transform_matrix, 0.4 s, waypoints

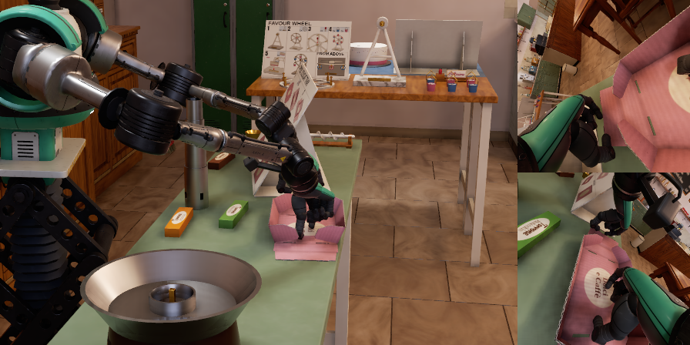R 553 -122 856, 2 1 -100, 46 89 2, 36, tips 15 12 112, 15 82 115, 6 44 74, -10 40 66, -21 39 60. L 552 83 873, -22 29 -93, -95 -29 13, 18, tips 17 -25 106, 16 -73 111, 6 -44 74, -10 -40 66, -21 -39 60. Camera 350 -1726 1454, 6 96 -28, 100 -6 0
right matrix: -0.890 0.456 0.017 0.553 0.457 0.890 0.012 -0.122 -0.009 0.019 -1.000 0.856; gripper: 0.036; thumb: 0.015 0.012 0.112; index: 0.015 0.082 0.115; middle: 0.006 0.044 0.074; ring: -0.010 0.040 0.066; little: -0.021 0.039 0.060
left matrix: 0.232 -0.948 -0.220 0.552 -0.913 -0.290 0.286 0.083 -0.335 0.135 -0.933 0.873; gripper: 0.018; thumb: 0.017 -0.025 0.106; index: 0.016 -0.073 0.111; middle: 0.006 -0.044 0.074; ring: -0.010 -0.040 0.066; little: -0.021 -0.039 0.060

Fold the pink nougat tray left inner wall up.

right matrix: -0.889 0.458 -0.005 0.550 0.458 0.889 -0.007 -0.124 0.001 -0.009 -1.000 0.837; gripper: 0.044; thumb: 0.017 0.011 0.112; index: 0.014 0.095 0.117; ring: -0.010 0.040 0.065
left matrix: 0.216 -0.953 -0.214 0.552 -0.926 -0.269 0.265 0.058 -0.310 0.141 -0.940 0.883; gripper: 0.014; thumb: 0.018 -0.025 0.107; index: 0.018 -0.066 0.107
